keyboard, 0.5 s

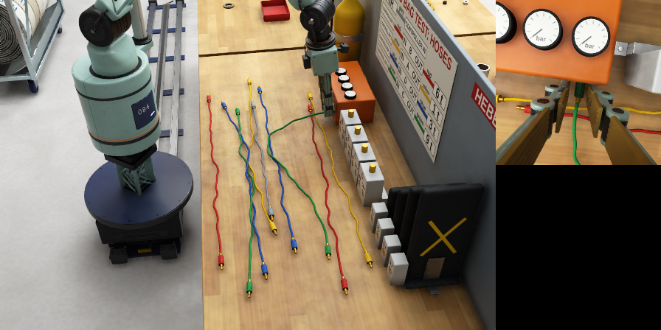R 222 1036 1502, 14 99 1, 8 -1 -100, 28. Base. Camera 1895, -3 65 76, 100 4 0

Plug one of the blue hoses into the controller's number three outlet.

> a36 r40 w16 q10
